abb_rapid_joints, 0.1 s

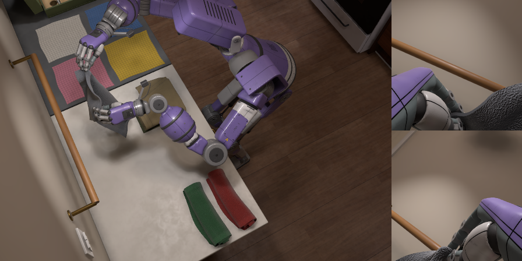R joints 118 45 -53 100 61 -42 29, 640 -87 1279, 65 45 -62, 52 32 79, 0, tips 14 39 125, 20 55 126, 4 53 128, -13 47 122. L joints 92 27 -47 109 2 -61 109, 668 20 1166, 68 -66 -31, -72 -54 -43, 0, tips 13 -40 125, 22 -53 126, 4 -50 127, -13 -47 122. Torso joints 376. Base. Camera 666 801 2415, -20 -39 -90, -89 46 0
T_ROB_R: MoveAbsJ [118.3,45.1,-52.7,99.8,60.9,-42.0,28.9], vmax, fine, tool0;
T_ROB_R: g_MoveTo 0.1;
T_ROB_R: Set_thumb [14.4,38.8,124.5];
T_ROB_R: Set_index [20.3,55.2,126.2];
T_ROB_R: Set_middle [3.7,52.5,128.1];
T_ROB_R: Set_ring [-12.8,47.1,121.9];
T_ROB_L: MoveAbsJ [91.7,26.6,-47.1,108.5,2.0,-60.7,108.9], vmax, fine, tool0;
T_ROB_L: g_MoveTo 0.0;
T_ROB_L: Set_thumb [13.5,-40.3,125.1];
T_ROB_L: Set_index [21.8,-52.8,126.1];
T_ROB_L: Set_middle [4.4,-50.4,126.5];
T_ROB_L: Set_ring [-12.6,-46.8,121.8];
Set_torso [375.8];
Set_base [0.0,0.0,0.0];

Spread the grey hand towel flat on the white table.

T_ROB_R: MoveAbsJ [118.1,45.4,-52.6,100.5,60.2,-42.2,29.6], vmax, fine, tool0;
T_ROB_R: g_MoveTo 0.0;
T_ROB_R: Set_thumb [20.4,80.8,99.9];
T_ROB_R: Set_index [19.1,29.2,113.0];
T_ROB_R: Set_middle [5.4,33.8,117.4];
T_ROB_R: Set_ring [-12.7,47.8,121.8];
T_ROB_L: MoveAbsJ [94.9,29.1,-48.9,110.2,3.0,-63.1,103.8], vmax, fine, tool0;
T_ROB_L: Set_thumb [20.7,-84.0,98.9];
T_ROB_L: Set_index [18.3,-28.3,113.1];
T_ROB_L: Set_middle [5.1,-34.9,117.4];
T_ROB_L: Set_ring [-12.6,-46.7,121.8];
